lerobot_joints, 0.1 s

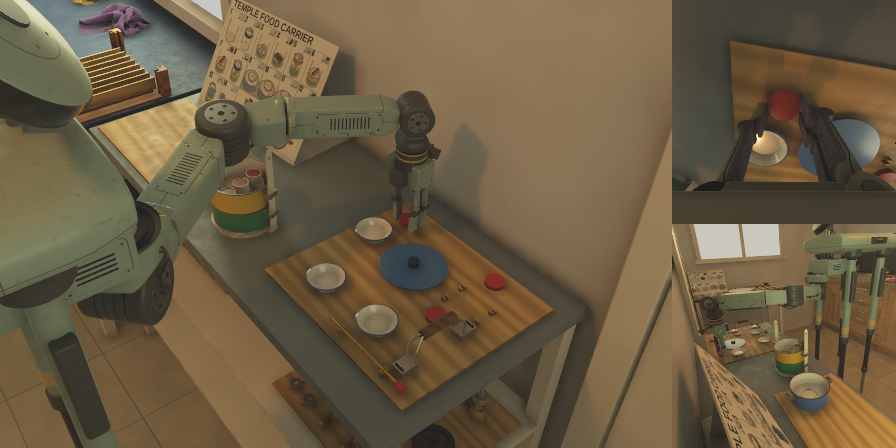R joints -43 98 95 72 81 88 -38, 844 69 822, 0 -1 -100, 15 -99 1, 39. Torso joints 613. Base. Camera 36 -776 1742, 46 63 -63, 80 -59 0
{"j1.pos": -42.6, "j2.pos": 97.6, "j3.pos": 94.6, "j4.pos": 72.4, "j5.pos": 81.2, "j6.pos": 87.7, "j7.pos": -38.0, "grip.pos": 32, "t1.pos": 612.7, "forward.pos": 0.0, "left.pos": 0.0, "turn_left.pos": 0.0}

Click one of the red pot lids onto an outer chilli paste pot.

{"j1.pos": -44.3, "j2.pos": 99.9, "j3.pos": 93.0, "j4.pos": 73.4, "j5.pos": 79.5, "j6.pos": 89.8, "j7.pos": -37.6, "grip.pos": 21, "t1.pos": 612.7, "forward.pos": 0.0, "left.pos": 0.0, "turn_left.pos": 0.0}
